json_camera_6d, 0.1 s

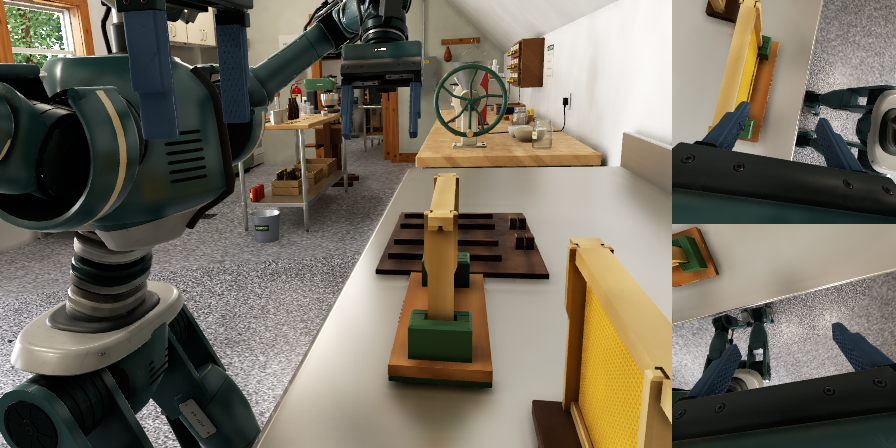R -94 -79 401, 4 97 25, -22 26 -94, 110. L 60 -132 772, -6 96 -25, -98 -1 21, 80. Base. Camera 1224, -4 -97 -25
{"right": {"position": [-0.094, -0.079, 0.401], "rotation": [0.975, 0.019, -0.222, -0.219, 0.256, -0.942], "gripper": 0.110}, "left": {"position": [0.060, -0.132, 0.772], "rotation": [-0.202, -0.262, -0.944, -0.977, -0.009, 0.211], "gripper": 0.080}, "base": [0.000, 0.000, 0.000]}

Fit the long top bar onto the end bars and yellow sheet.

{"done": true}
